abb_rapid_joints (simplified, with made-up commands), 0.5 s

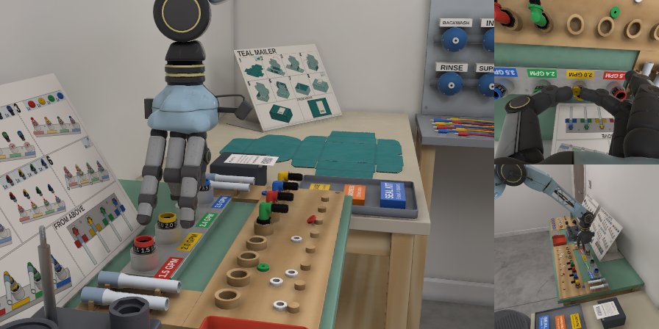R joints 22 53 13 84 -11 44 -75, 809 -171 78, 1 5 -100, 36 93 5, 10, tips 0 -19 158, 30 94 176, 0 15 160, -30 104 173. Torso joints 602. Camera 844 692 375, -14 -95 -28, -99 15 0
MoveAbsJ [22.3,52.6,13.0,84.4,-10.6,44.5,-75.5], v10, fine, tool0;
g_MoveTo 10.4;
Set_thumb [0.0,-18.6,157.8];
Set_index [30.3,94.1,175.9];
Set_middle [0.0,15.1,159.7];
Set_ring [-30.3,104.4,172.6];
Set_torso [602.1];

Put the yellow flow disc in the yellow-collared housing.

MoveAbsJ [21.0,56.5,12.9,78.2,-10.8,46.3,-75.1], v80, fine, tool0;
g_MoveTo 0.0;
Set_thumb [0.0,-14.6,155.7];
Set_index [30.3,94.1,175.8];
Set_middle [0.0,9.8,156.8];
Set_ring [-30.3,108.0,169.7];
